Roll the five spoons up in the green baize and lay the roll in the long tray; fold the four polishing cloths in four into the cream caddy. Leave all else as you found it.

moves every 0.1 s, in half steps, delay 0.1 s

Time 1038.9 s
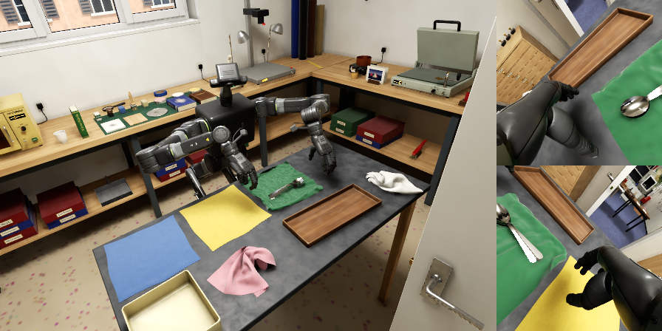C533 R487676495500600500572500430067t514506626i523590628m506585628r489541592l481536574e393646504 L566681527496600508456491589096t515512623i521394624m504394625r488393621l472395602e585646619

Ri499511497r499552517l491560520
Rt500495499r501530501l496539500
Rr501513498l501515494
Rr500507499l501508496
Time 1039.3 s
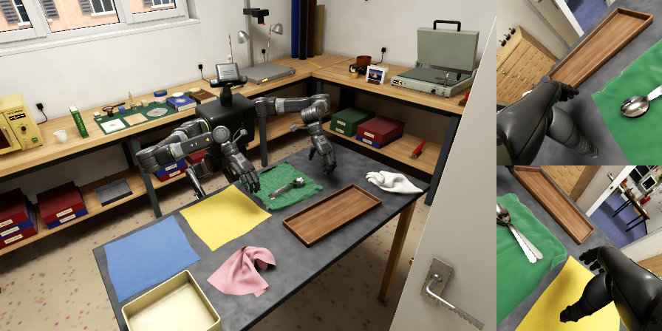C533 R487676495500600500572500430096t515488623i521605624m504605625r487600623l471596607e393646504 L566681527496600508456491589096t515512623i521394624m504394625r488393621l472395602e585646619

hold
Rt500501500i500497501m500499500r500500499l500502499 Lt500495501i500501500m500501500r500502500l500501500
R502498501500498500500t500506501i500489501m500493500r500494500l500495503 L499498502500502500500t500488502i500506501m500506500r500507500l500505503
R504500500500494500500t500512501i500484501m500488500r500488500l500491504 L500498500500506500500t500484501i500511501m500512500r500513500l500508504
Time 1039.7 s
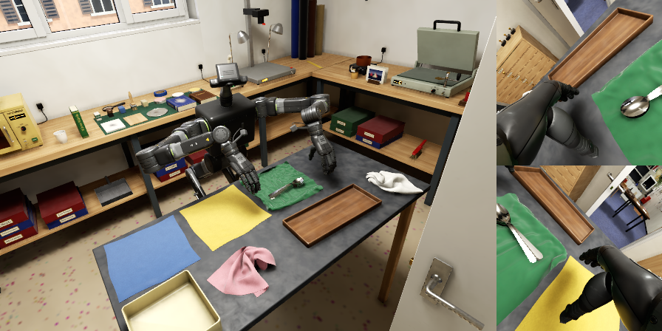C533 R487676495500600500572500430096t515489623i521604625m504606625r487606622l472603603e393646504 L566681527496600508456491590096t515510623i521395625m504394625r488394621l472396603e585646619

R510502497500488500500t500516501i500487500m500488500r500488500l500491504 L500500496498514499500t500486501i500514501m500512500r500512500
R517504496500480500500t500514500i500489500m500488500r500488500l500492503 L497502492498522499500t500489500i500512500m500512500r500512500l501507503
R522504491500474500500t500513500i500488500m500488500r500488500l500492503 L496502488498528499500t500489500i500511500m500512500r500512500l501506503
R525504490500470500500t500513500i500487500m500488500r500488500l500488502 L497500486496534499500t500488500i500511500m500512500r500512500l501510503
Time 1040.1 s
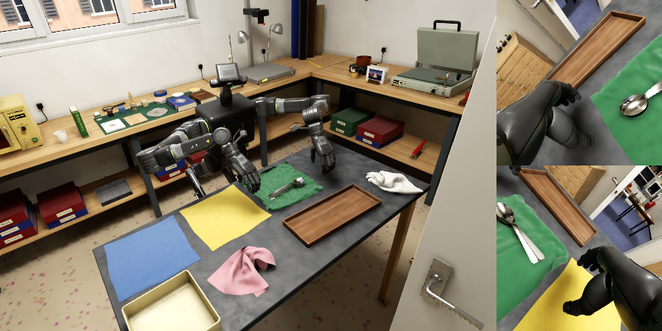C533 R489677494500600500577500436072t515504624i521588625m504592625r487593622l472594607e393647504 L566681526497600507464492593071t515494625i521409626m504407625r488408621l472404606e585647619

R528506489500468500500t500514500i500488500m500488500r500488500l500485501 L497502486496536499500t500488500i500512500m500512500r500512500l500514502
R528506489499466497500t500511500i500490500m500488500r500488500l500488500 L497502486496536499500t500490500i500512500m500512500r500512500l500514501
R530506490499466497500t500509500i500495500m500488500r500488500l500490500 L497502486496536500500t500492500i500511500m500512500r500511500l500511500
R528508489500466500500t500502500i500496500m500495500r500495500l500495500 L497502486496538500500t500497499i500503499m500502499r500506500l500507500
